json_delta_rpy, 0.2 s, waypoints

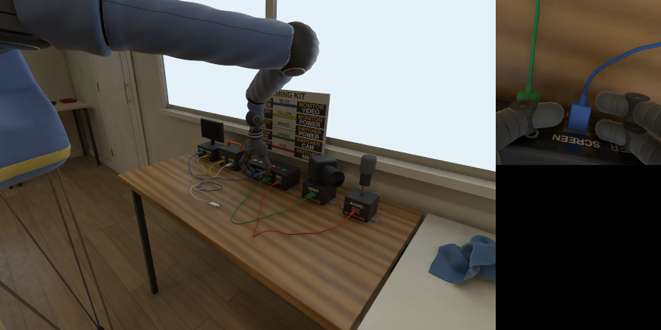R 780 -411 36, 2 -2 -100, 20 98 -2, 31, tips 0 -26 159, 15 26 160, -15 29 160. Base. Camera -228 -840 540, 84 39 -38, 42 -91 -1

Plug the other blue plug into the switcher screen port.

{"arm": {"position": {"x": -1.0, "y": -0.2, "z": 2.2}, "thumb": {"thumb_x": 0.0, "thumb_y": -1.2, "thumb_z": 0.4}, "index": {"index_x": 0.0, "index_y": -0.6, "index_z": 0.0}, "middle": {"middle_x": 0.0, "middle_y": -2.1, "middle_z": 0.1}}, "base": {"forward": -0.1, "left": 0.0, "turn_left": 0.0}}
